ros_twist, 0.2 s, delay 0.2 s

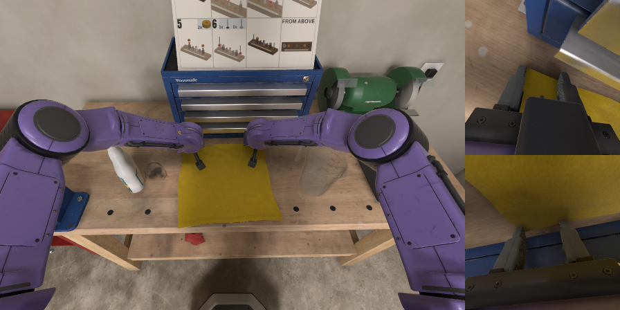R 688 -91 902, 57 -3 -82, 6 100 0, 49. L 666 164 905, 55 17 -82, 31 -95 0, 48. Base. Head 0 52. Camera 125 0 1541, 62 0 -79, 0 -100 0

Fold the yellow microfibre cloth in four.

right_twist: {linear: {x: 0.000, y: 0.000, z: -0.003}, angular: {x: 0.00, y: 0.00, z: 0.00}}
right_gripper: {position: 0.049}
left_twist: {linear: {x: -0.001, y: 0.000, z: -0.012}, angular: {x: 0.00, y: 0.00, z: 0.00}}
left_gripper: {position: 0.048}
cmd_vel: {linear: {x: 0.000, y: 0.000}, angular: {z: 0.00}}
head: {pan: 0.00, tilt: 0.00}
